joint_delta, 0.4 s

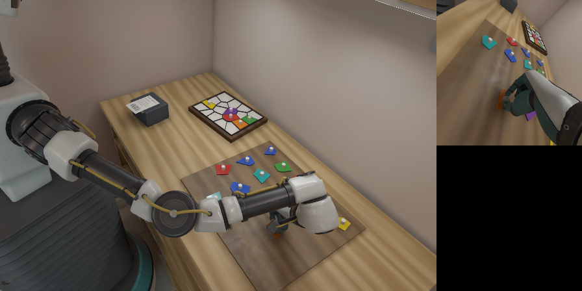R joints 35 70 52 96 -100 -87, 370 -644 33, 0 0 -100, 54 84 0, 4, tips 15 32 124, 16 60 126, 6 43 74, -10 40 66, -21 39 60. Torso joints 233. Base. Camera -116 -778 772, 59 44 -68, 63 -78 4

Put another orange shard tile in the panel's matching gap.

R502496495495500496496t500505499i500494499m500500498r500500498l500500499 B500500500
